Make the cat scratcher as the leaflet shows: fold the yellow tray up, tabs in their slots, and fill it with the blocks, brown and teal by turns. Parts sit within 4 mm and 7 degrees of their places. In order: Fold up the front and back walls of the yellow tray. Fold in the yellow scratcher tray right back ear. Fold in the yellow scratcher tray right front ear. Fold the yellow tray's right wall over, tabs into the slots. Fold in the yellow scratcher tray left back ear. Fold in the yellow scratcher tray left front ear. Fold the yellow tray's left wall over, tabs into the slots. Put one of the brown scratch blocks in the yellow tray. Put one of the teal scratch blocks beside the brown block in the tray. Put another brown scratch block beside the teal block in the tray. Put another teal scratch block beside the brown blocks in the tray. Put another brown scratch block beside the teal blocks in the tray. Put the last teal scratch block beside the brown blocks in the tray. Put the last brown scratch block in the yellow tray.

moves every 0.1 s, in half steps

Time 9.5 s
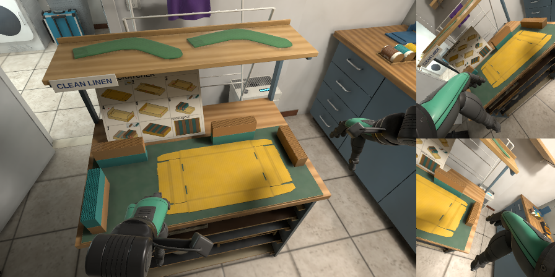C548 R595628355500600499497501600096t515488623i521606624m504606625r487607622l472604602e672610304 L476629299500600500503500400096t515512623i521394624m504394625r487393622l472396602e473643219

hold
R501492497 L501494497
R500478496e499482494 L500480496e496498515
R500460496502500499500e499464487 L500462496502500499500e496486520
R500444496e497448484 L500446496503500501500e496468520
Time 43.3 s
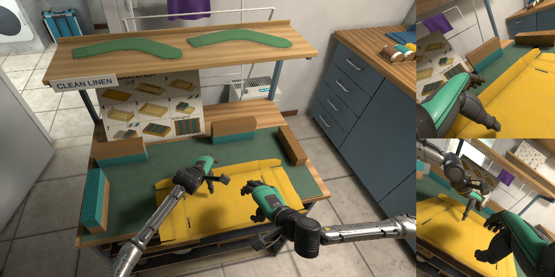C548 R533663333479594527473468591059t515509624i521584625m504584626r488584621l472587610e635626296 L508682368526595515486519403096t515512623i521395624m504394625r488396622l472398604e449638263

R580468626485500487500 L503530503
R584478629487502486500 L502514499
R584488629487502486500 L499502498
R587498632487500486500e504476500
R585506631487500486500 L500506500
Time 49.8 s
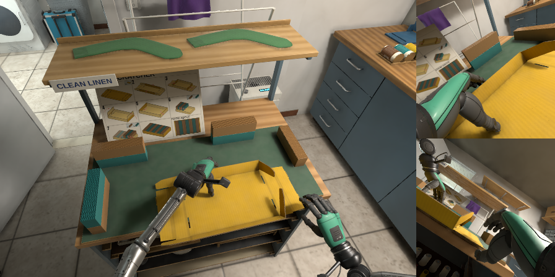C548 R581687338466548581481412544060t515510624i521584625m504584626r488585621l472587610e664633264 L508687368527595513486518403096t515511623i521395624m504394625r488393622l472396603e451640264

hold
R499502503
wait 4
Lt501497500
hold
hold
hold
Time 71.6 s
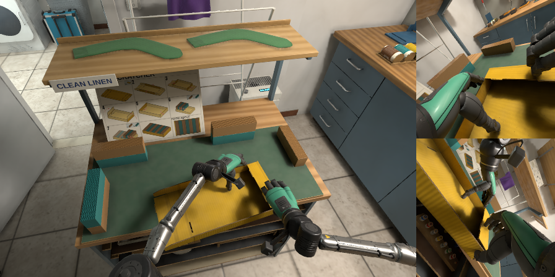C548 R555682343520586547453466582061t516508624i521585625m504584626r488585622l472587609e641646283 L529687372525596509447522418096t515511622i521394624m504394625r488393622l472396603e466636274

Lt497495501
R500504504498500501500
Rt501507500 Lt498495501
hold
Rt501508500
hold
hold
Rt501508500
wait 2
Lt498496501
Rt500508500
R502502508487494501500 L502522495500502500500
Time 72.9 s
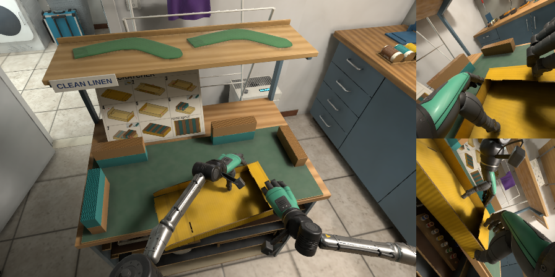C548 R555682343519587546453467582061t515509624i521585626m504584626r488585622l472587609e641646283 L529687372525596510447522418096t515512622i521394624m504394625r488393622l472396603e466636274

R509496514464480503500t500509500 L496522495499494498500
R514490520446468503500i500499499 L488524499498482496500t499496500
R513486523442460503500 L479524503497464495500
R511486528443456500500t497508500 L477510506497460495500
R509488533446448497500t496507500i501497500 L486482504500476496500i500501500e475484494
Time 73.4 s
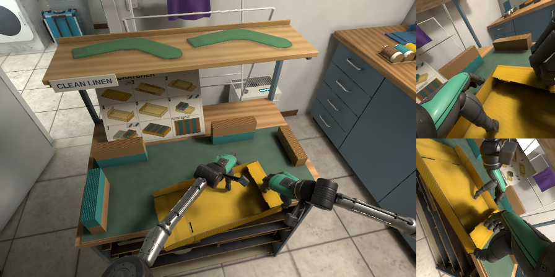C548 R557679346510599509430501571056t517513625i521585625m504584626r488585622l472587609e646636285 L526687372526596512468520407095t514507623i524400626m504394625r488393622l472396603e462635273

R507490539456442496500t496505500 L496454500504494498500t501500500i499497499e477476498
R505496535472436497500t498498500m500502500 L498438492503508501500t501503501i498494498e477470498
R504498533487434500500t500494500i500500501 L495450469498526510500t501504501i498493498
R503502534496430502500t501494500i499501501m500504500 L491474438496558524500t501504500
R502504537500428504500t501496500m500504501 L488498413494582534500
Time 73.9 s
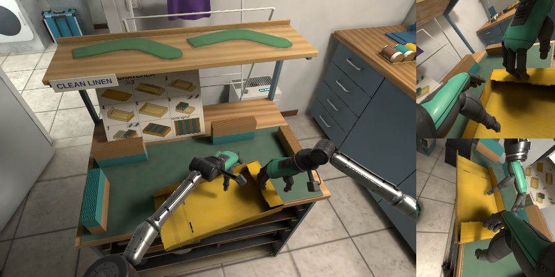C548 R558678354510599498403511521058t515511625i522583626m504585625r488585622l472587609e636633293 L524677364517598506444515418096t515512623i521395624m504394625r488393622l472396603e456629271

R500508538500430509500m500501500 L486514403493590536500
R501510535498434519500i499501500 L490530416495578531500
R502516532496438530500i499501500 L493554446496552520500
R503516525495450531500 L498558472496526511500
R502512514498472519500 L500538491
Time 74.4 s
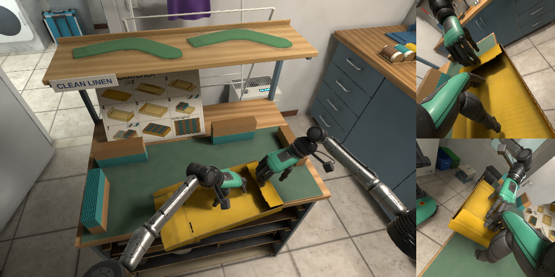C548 R557680362491600497405490470060t515510625i521585626m504584625r488585622l472587609e621634299 L521687349498600499412498453096t515512623i521394624m504394625r488393622l472396603e454631270

hold
Rm500500501
hold
R500504500
Ri501500500
R498506501498500501500t500504500i501496500m500495501r500495500l500493500 L501504502
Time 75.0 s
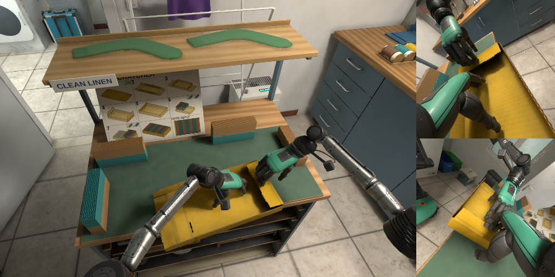C548 R557680362490599497406489469059t515510625i521585626m504584625r488585622l472587609e619634300 L521687349498600499412498453096t515512623i521394624m504394625r488393622l472396603e455632270

R496506502497498503500m500495500 L502512504500498500500
R493510503498498505500t500504500i500496500m500495500r500495500l500494500 L504520505
R492514502t500504500i500495500m499495500r500495500l500493500 L503522503
R493518499t500504500i500495500m499495500r500495500l500493500 L503518501e503500501
R494524501t500504500i500495500m499496501r500495500l500494500
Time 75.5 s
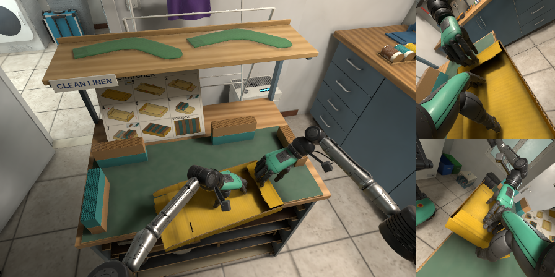C548 R555681362486599496407486468047t515515625i521578626m504577625r488578622l472576609e616635300 L522689350499600500412500452096t515512623i521394624m504395625r488393622l472396603e456633270

R494530501t500504500i500494500m500496501r500495500l500494500 L500516500
R494532501501500493500t500505500i500494500m500496501r500495500l500494500 Lm500497501
R496532500501500488500t500505500i500494500m500501501r500495500l500495500
R498530501502500486500t500505500i500499500r500495500l500495500 Lm500496501
R501528502504502485500t500506500m500502500r500495500l500495500
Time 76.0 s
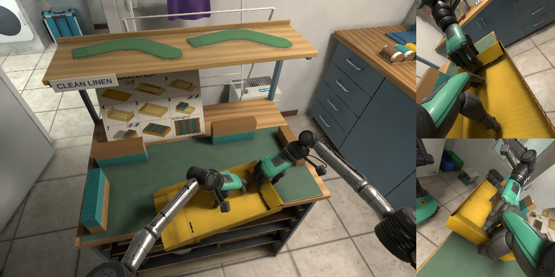C548 R553687361491600497406491467034t515523625i521570626m504573625r488569622l472567609e614636300 L522689350500600501412501452096t515512623i521394624m504395625r488393622l472396603e455632270

R502526504505502487500t500506500r500495500l500495500 Lm499496501
R503522503504502489500t500506500r499500500l500495500 Lm499495500
R503518503500500491500t500506498i500496499m500498499r500499500l500505500
R503514503499500494500t500507498i500495499 L500516500
Rt500508498i500494499m500497500l501505500 Lm499494500
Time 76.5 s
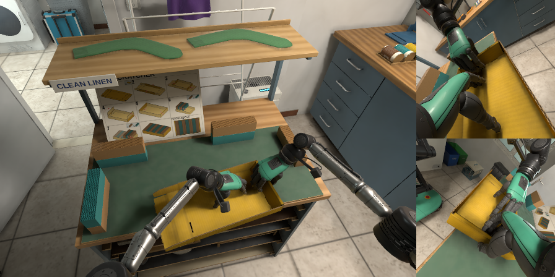C548 R553690361499600500406499467028t515528624i521570625m504573624r487567622l472566609e614636300 L522689350500600501412501452096t515513623i521394624m504395625r488393622l472396603e455633270

Rt500508498i500494499m500497500r500498500
Rt501509498 Lm499494500
Rt501510498r500497499 Lm499493500
Rt501511497i499494499m500499500
Rt501512497i499493499m500498500
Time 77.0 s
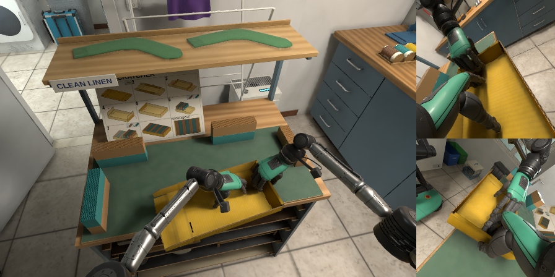C548 R553690361499600500406500467025t515529624i521569625m504570625r487566621l473567609e614636300 L522689350500600501412501452096t515513623i521394624m504393625r488393622l472396603e455633270

R505506502t501513496i499492498 L502522499
R506504504t501514496i500491498m500498499l500499500 L500528500
R511504506t502515496i500491498m500497499 L499528498m499499501
R512502508 Lm499501502
R515500509t502515495i500489497m500497499r501496499 L497526497t500499500m499503502
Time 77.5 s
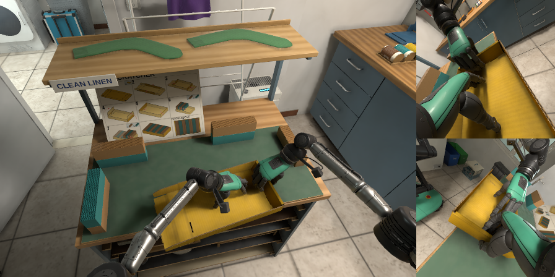C548 R554690362499600500406499467020t515533623i521568625m504569625r487567621l473567609e614636300 L522690350501600502412502452096t515513623i521394624m504387624r488393622l472396603e455633269

R515500509t502515495i500487497m500495499l500499500 Lm500505502
R514500507t502515495r500495499 L495526498m500508502
R514498507i499486496 L492526497m500510503
Rt502516494i499484496m500494498r500494498l500499500 L489526494m499512503
R512498508t502517494m500493498r501493498 Lm499514503
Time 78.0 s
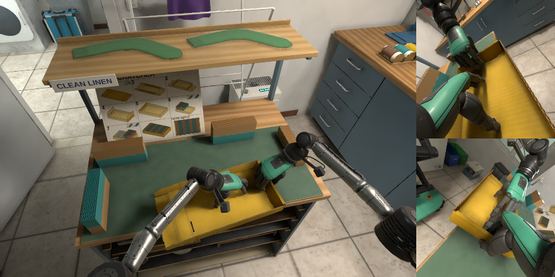C548 R556690362499600500406499467018t516535623i521569626m504569625r487567622l473565609e614636300 L522690350501600501412501452096t515511623i521394624m504384623r488393622l472396603e455633270

Rt502517493i499483495 Li499501500m499516504
R512496508t502518493i499482494m501492497 Lm500519504
R512494508t502518493i500481494m501491497 Lm500520504
R510492507t502519492i500481494 Lm500522504
R504494505t502522491i499480494m500491497r500493498l500499500 L494526496m500522504
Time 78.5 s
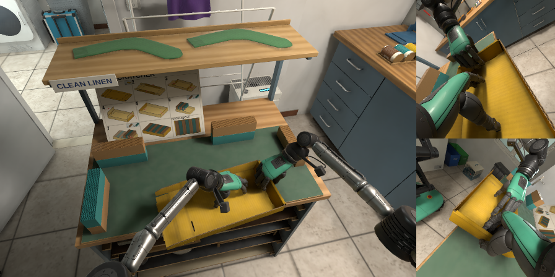C548 R556690362499600500406499467017t516536623i521568626m504568625r488566622l473565609e614636300 L522690350501600502412502452096t515511623i521394624m504388624r488393622l472396603e455633269

R499496503t502523491i499479494m500491497e507492501 L497526497m499521503
R496500502t503524490i499479493m500491497r500493498 L497520497t500499500m499520503
R496504502t503527488m500491497r501493498l500499500 L497514497i501500500
Rt503529487i499480493l500498500 L495512498
hold
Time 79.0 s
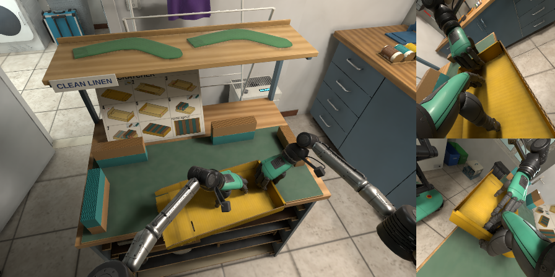C548 R556690362500600500406500467012t515536623i520563625m504564624r488563621l473563609e615635300 L523689350501600502412502452096t515510623i521395624m504400626r488393622l472396603e455633270

L494516496t500501500m500508502
Lt500502500m500505502
Rt503525488r500495499 Lm500502502
Rt504526488i500483494m501494498l500499500 Lm500500502
Lm501498501
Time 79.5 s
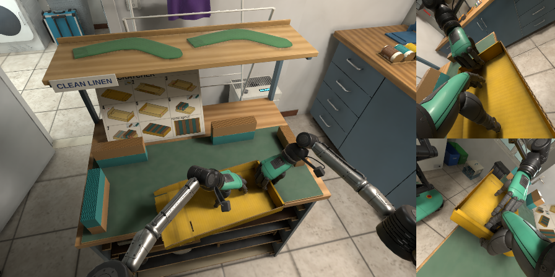C548 R556690362500600500405500467008t515539623i521561625m504562623r488561621l473562609e615635300 L522689350501600502412501452096t515512623i521395624m503403626r488393622l472396603e455633270

Rm500494498r501495498 Lm501496501
Lm501495501
Lm500494501
Lm500492500
R495500498t502516494i499490497m500497499r500497499 Lm500491500
R491494491500502500500t500503499i500498500m500499500r500499500 Lm500490499
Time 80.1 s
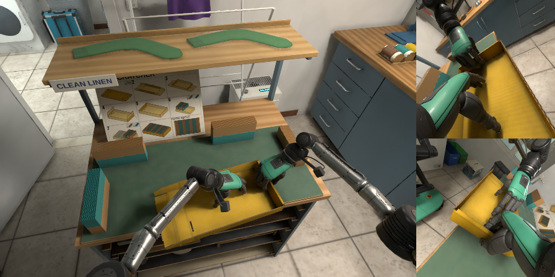C548 R556690362500600500405500468007t515538623i521559625m504560623r488560620l473561609e615635300 L522689350501600502413501452096t515512623i521395624m504401626r488393622l472396603e455633270

R489492485t500499500i500501500m500501500r500501500l500501500 Lm500489499
R490498487500502500500t501500499i500503500m500503500r500503500l500502500 Lm499487499
R492506493t503503499i500504500m500504500r500504500l500503500 Lm499487499
R495512498t503504498i500504500m500504500r500504500l500503500 Lm499489499
R497512499t504498499i500506500m500506501r500506501l500507500 Lm500491499
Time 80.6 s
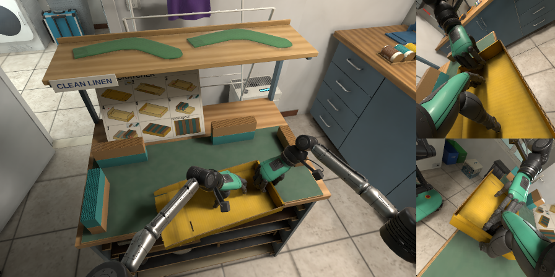C548 R555690360500600501405500469018t513530624i521562625m504564623r488563620l472564609e617636299 L522690350500600501413501452096t515512623i521395624m504391625r488393622l472396603e455633270

Rt503497499
Rt503496500i500506501m500502501l500505500 Lm500497500
Ri500508502m500501501r499502500 Lm500500501
Rt500498501i500508502 Lm500503501
Rt499500501i500508502m500501501 Lm500505502
Ri500508502 Lm501506502
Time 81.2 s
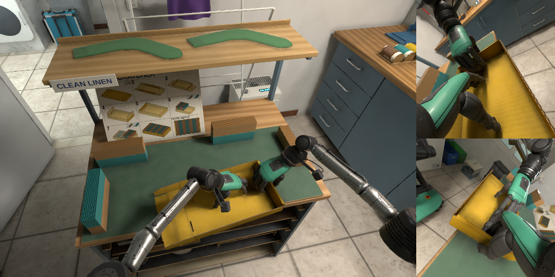C548 R554690360500600500405500469027t516525624i521567625m504568625r487569621l472571609e617636299 L522690350500600501412501452096t515512623i521395624m503386624r488393622l472396603e455633270

Ri500506502 Lm501508502
Rt499506500i500497501m500495500r500496500l500495500 L499516498m501509502
R501510502i500495500 L500524500m501510502
R501512502t500503500i500493500m500495500r500496500l500495500 L497526499m501511503
Rt500501499i500492499m500495500r500496500l500495500 L497526497m501511503
Ri500492499m500495500r500496500l500495500 Lm501512503
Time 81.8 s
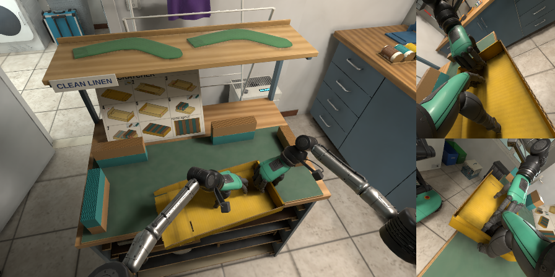C548 R554690360499600500405499469023t515526625i521565626m504562625r487564621l472564609e617636299 L522690350501600502413502452096t515514623i521395624m504388624r488393622l472396603e456633270

Ri500491499m500495500r500496500l500495500 Lm501514503
Rm500495500r500496500l500495500 Lt500498501m501515504
Ri500491499m500495500r500496500l500495500 Lm501515504
Rt500503500i500490499m500494500r500496500l500495500 Lt500497501m501516504
Ri500490499m500495500r500496500l500495500 L497528497m501517504
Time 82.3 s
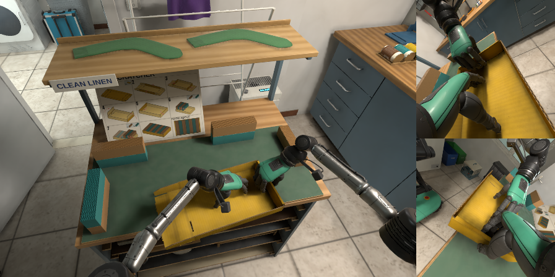C548 R554689360499600500405499469018t515524625i521560627m504554626r487557621l472556609e617636299 L522690351501600502413502452096t515514622i521395624m504389624r488393622l472396603e456633270

R506510504t501511498i499491497m500499499r500493500l501495500 L499530498t499496501m501518503
R506506504t502525493i499486494m501497497r500493500 L500534500m501519503
R509502505t504535486i499483491m501494496 Lm501519503
R507498506t504534485i499485492m501492495r501495498 L494534496t500494502
R510498507t504533485i497483492m500489495r502493497l500498499 L490534493t500493502m500516504
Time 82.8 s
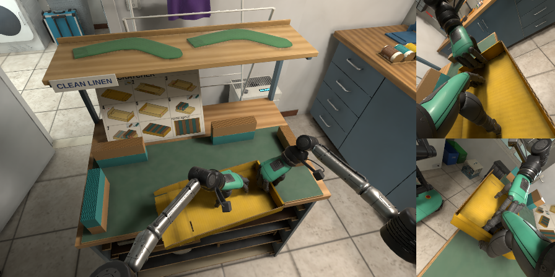C548 R555690360500600500405500469004t515533623i524551624m505552624r487552622l473552609e617636299 L524690351502600503413503452096t515515622i521395624m505393624r488393622l472396603e456634270

R511496506t504531486r502493497 L488534492
R514496507l501498499 L486534493t499493502m500517504
R515496509t504530487i497482491 L486534493t499493502
R516496510 L486536493m499520504
R518494511 L485536491
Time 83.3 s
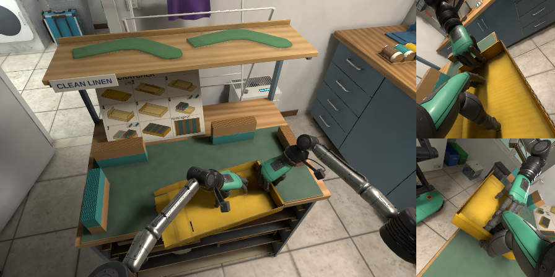C548 R556690360500600500405500467003t515534623i522552625m502552625r487552622l472552609e617636299 L522690351502600502412503452096t516511623i521395624m505389625r488393622l472396603e456634270

Rm503488493r501491496 L486536493m499523503
R513492509 Lt499498500
R510490508 Lm499521503
R509486509 Lt499501499
R506484508
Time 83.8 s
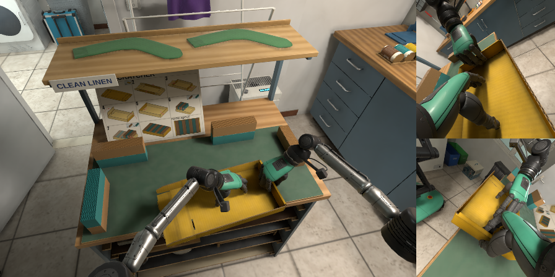C548 R557690360500600500405500468003t515534623i521552625m506552625r487552622l473552609e618636299 L522690351502600503412503452096t515508624i521395624m504396626r488393622l472396603e456634270

R506482508
R503478507 Lm500515502
R503476507t504531485i498482491m499491495r502494497l500499500 Lt501500500m499512502
R502474508 Lt501499500m499511502
R501478506 L490540492m499510503
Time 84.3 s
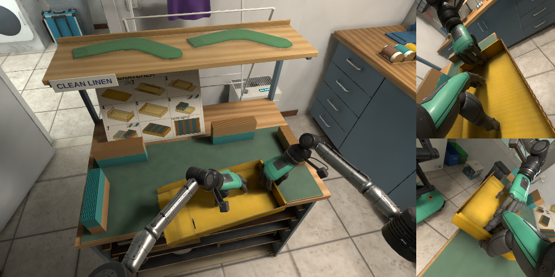C548 R558689360500600499405500468004t515534623i521552625m506552625r487552622l473552609e618636299 L522689351503600503412504452096t515509623i521395624m504399625r488393622l472396603e455634269

R494488505 L495540494m499509503
R487500501 L500540496m499508503
R485502500 L503530497t501498501m499507503
R485500500 L500520496t502498501m499504503
R485500500t504533485i499485493r500496498l500499500 L497520495m500501502
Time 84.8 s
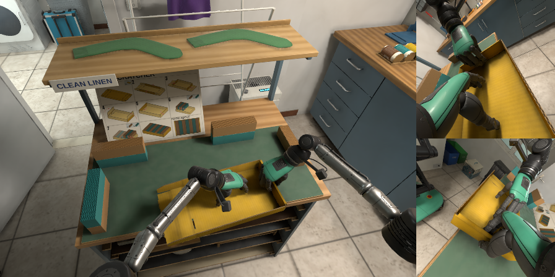C548 R557690360500600500405500469004t515532624i520550624m505550624r488550622l473551609e618636299 L523689351502600503412503452094t515508624i521395624m503403626r488393622l472396603e456634270

Lt500503500m501499502
Lt499504499m501496501
Rm499493497l500499500 Lt499504499m502494501
Lm502492500
Lm502491500
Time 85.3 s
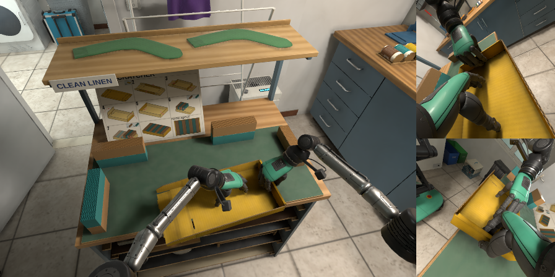C548 R557690360501600500405501469003t515532624i522550624m504550625r487550622l473550609e618636299 L523689351501600502413502451096t515512623i521395624m503402626r488393622l472396603e456633270

Lm502490500
Lm502489500
Lm502488499
Lm502486499
Lm502486499
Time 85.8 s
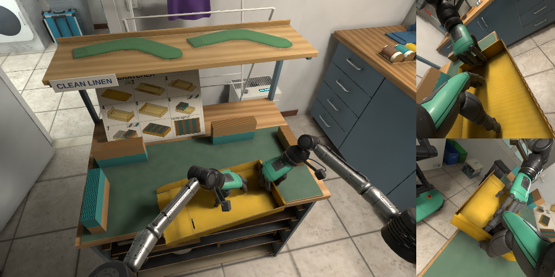C548 R557690360501600500405501469003t515531624i522550624m504550625r487550622l473550609e618636299 L522689351501600502413502451096t515513623i521395624m504396625r488393622l472396603e456633270

Lm502488499
Lm501490499
hold
Rr501497499l501498499 Lm500497500
Lm500500501
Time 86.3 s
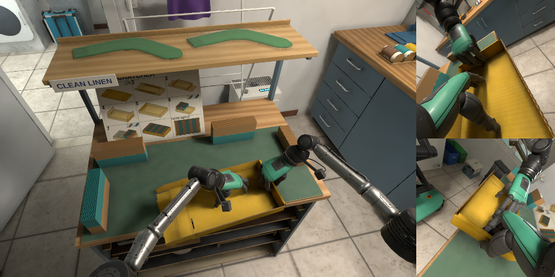C548 R556690360500600500405501469003t515532624i522550625m504550625r487550622l473550609e618636299 L523690351501600502413501451096t514514622i521395624m505384623r488393622l472396603e456634270

R492500502 Lm500504502
Lt501498501m500506503
Lt501497501m500508503
Li499499500m500510503
Lm500512503
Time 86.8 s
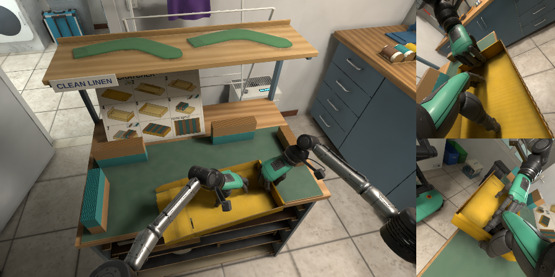C548 R556690360500600500405500468003t515532624i522550625m504550625r487550622l473549609e617636299 L523690351501600502413501452096t515513623i521393624m504385624r488393622l472396603e456633270

Lt501498501m500513503
Rt503532486i498486493l500499500 Lt501494502i500502501m501514502r500501500l500501501
R503498503500504500500t501515495i499494497m500497498r500498499 L497514499t500487502i500507502m501516502r500507500l500506503
R515496504500506500500t500499500i501500500m500501500r500501500l501500500 L498512501t500489501i500512501m501519501r500512500l500509505
R518492505500506500500i502501500l500501500 L498510501t500488501i500513501r500512500
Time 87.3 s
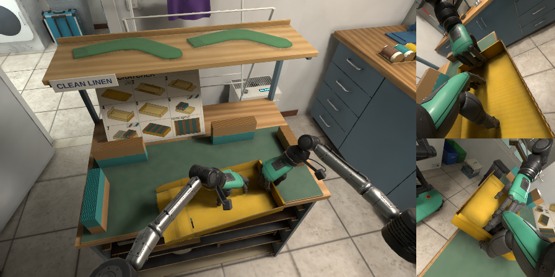C548 R556690360500600500405500470005t515532624i521552625m503552625r487552622l472551610e619637299 L523690352500600501412501452094t515506624i520400626m504392624r488401622l472402606e457633271

R513488505t501498500i501501500m500501500r501501499l499502500 Lt500487501i501511500m500515502r500512500l500506503
R509472505501502502500t500498500i500501499m500501499r500501499l499502500 Lt500488500i500512500m500515501r500510500l500508502
R506454504500502504500t500496500i500502499m500502499r500503500l501502499 Lt500495500i500505500m500514501r500505500
R509442505t500495500i500510499m500508498r500510499l502512499 Lt500496500i500505500m500513501r500503500l500504501
R512444503497502503500t500498500i500511499m501511499r501510499l501512499e515476504 Lt500497500i500503500m500501501r500501500l500498499
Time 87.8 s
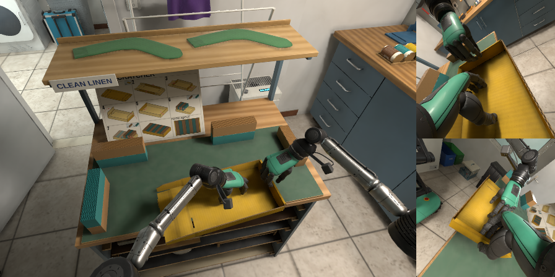C548 R559680361498600500404498471019t515526624i522561625m503560624r487560622l473560609e621634299 L524689352500600501412500452070t515495624i521412625m504407625r488414622l473416611e458633271

R516460506t500502500i499509500m501511499r501509499l500507500 Lt501482499i500510500m500504501l500497499
R516482506499500503500t500503501i499502501m501504501r500503500l500504500 Lt502468496i500517499m500508500
R511506506m500499501 Lt502464493i500520498m500512500l499497499
R506522504r500499500 Lt501481496i500512499m500514500
R501532502i500499500m500498500r500499500 L497514497t498523503i500491501m500507501r500502500l499499499
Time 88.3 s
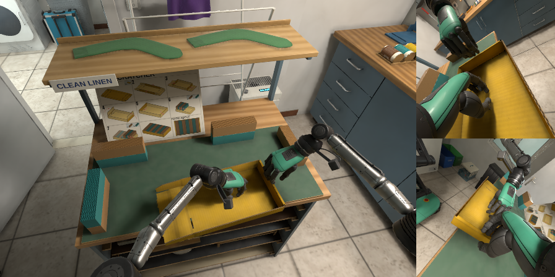C548 R562679362496600499404496472021t515529625i521565625m504565625r488565621l473567609e623633299 L524690352500600501412500452021t517461620i521431624m504416624r488414622l474416611e458633271

R500534500m500499500 Lt498531505i500484502m500502502r500501500l499496499
R500530500 Li500482501l499496499
R501498502499500498500 L501502502500500500500t500511500i500486500m500501501
R502498504i500504502 Lt500503500i500491500
Li500501500l499497499
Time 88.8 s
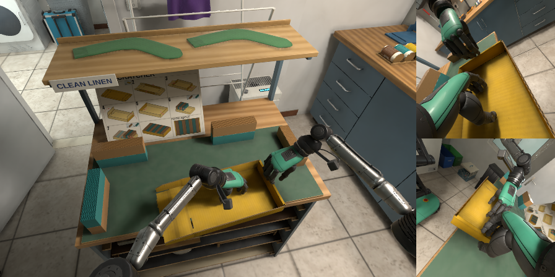C548 R561679362496600499404496472020t515529625i521565626m504564625r488565621l473567609e623633299 L524689352500600501412501452062t515491624i521410625m504418625r488415622l473415610e457633271

Li500505500
Ri500499500
Ri500499500 Lm499498500l499498499
R500510500 L499506498498500501500i500501500l499497499
R504530498 L497514497495500503500l499498499
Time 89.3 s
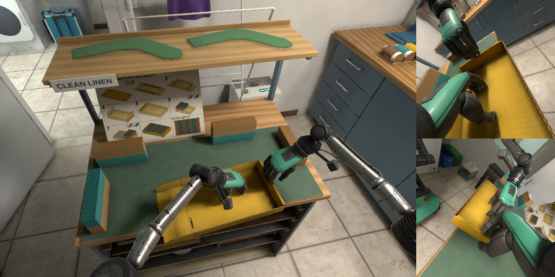C548 R561679362496600500404496472020t515529625i521564626m504564625r488565621l473567609e623633299 L524689352500600501412500452060t515491624i521415625m504417625r488415622l473416611e457633271

R505542497499500498500 L494510496495502504500l499497499
R508544498i500501500 L496494500495506504500m500499501
R508532498 L480476505496498502500m501500501
R508508498i500503501m500504503 L450460512500474500500m501501500
R508488498 L422458512503454501500
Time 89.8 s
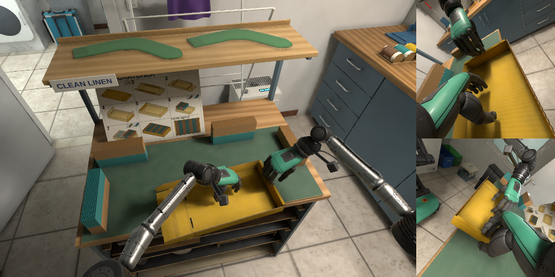C548 R561680362495600499404495472020t515529625i521564625m504564624r488565621l473567609e623634299 L516684352499600499417498444060t515491624i521415625m504415626r488415622l473417611e455631270

R505472497i500503501m500504503 L411460508504444500500
R465468487500502496500i501500500 L411466504505444497500e440472457
R389480470501508493500i500499500m500499500 L411472504505444497500
R334496456503510492500m500498499e435498517 L411480504504444498500
R332504456503510492500e426498517 L409488504504442498500
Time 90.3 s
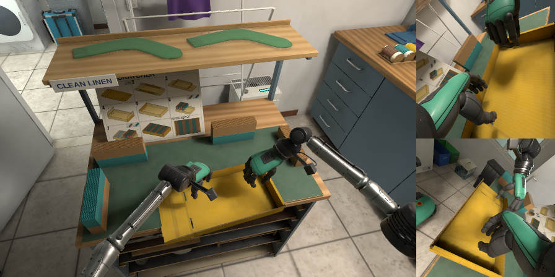C548 R539676356501600500403501476021t515529625i521564626m504565626r488565621l473567609e616633301 L494677354500600503454503411060t515491624i521415625m504415625r488415622l473417611e440625259

R370506467504508494500e433496513 L409490507504442500500
R417512477503506497500 L412492505504442500500
R457528489502504499500 L412494505504442500500
R485566496 L407502503505438497500
R496584500 L412510505505442497500
